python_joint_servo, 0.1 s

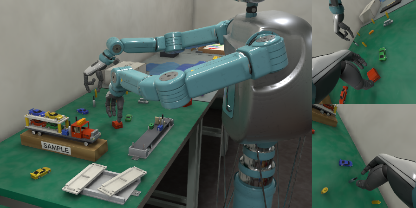R joints 79 28 -65 56 58 -56 16, 710 -235 83, 0 1 -100, 98 18 0, 12, tips 15 28 125, 15 66 126, 7 44 74. L joints 81 17 -83 74 72 -49 1, 579 -14 48, 0 0 -100, -55 83 0, 49, tips 15 -15 125, 24 -79 125, 6 -79 125. Torso joints 264. Base. Camera 383 1257 589, 3 -93 -36, -100 -3 1
right.servo_j([1.383, 0.489, -1.132, 0.982, 1.006, -0.983, 0.281])
right.gripper.move(0.012)
right.move_thumb(0.015, 0.028, 0.125)
right.move_index(0.015, 0.066, 0.126)
right.move_middle(0.007, 0.044, 0.074)
left.servo_j([1.406, 0.289, -1.451, 1.295, 1.252, -0.862, 0.012])
left.gripper.move(0.049)
left.move_thumb(0.015, -0.015, 0.125)
left.move_index(0.024, -0.079, 0.125)
left.move_middle(0.006, -0.079, 0.125)
torso.move(0.264)
base.move(0.000, 0.000, 0.000)

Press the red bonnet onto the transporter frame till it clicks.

right.servo_j([1.375, 0.480, -1.137, 0.971, 0.992, -0.973, 0.292])
right.move_thumb(0.016, 0.027, 0.125)
right.move_index(0.015, 0.065, 0.126)
right.move_middle(0.007, 0.043, 0.073)
left.gripper.move(0.050)
